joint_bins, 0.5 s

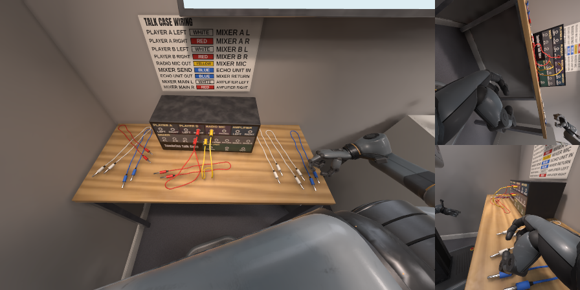R joints -23 73 -5 62 -43 92 95, 278 -504 883, -34 50 -80, 71 69 14, 13, tips 18 26 108, 26 66 109, 6 44 75, -13 40 67. L joints -53 24 -25 74 -28 68 128, 85 146 736, 21 -96 19, -87 -9 49, 12, tips 17 -26 108, 26 -66 109, 6 -44 75, -13 -40 66. Torso joints 694. Base. Head -16 52. Camera 122 -21 1441, 59 -17 -79, -28 -96 0

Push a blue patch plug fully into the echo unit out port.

156 149 117 112 102 105 128 34 128 128 128 128 128 128 128 128 128 128 128 128 127 128 128 129 128 127 128 33 128 128 128 128 128 128 128 128 128 128 128 128 127 128 128 128 128 128
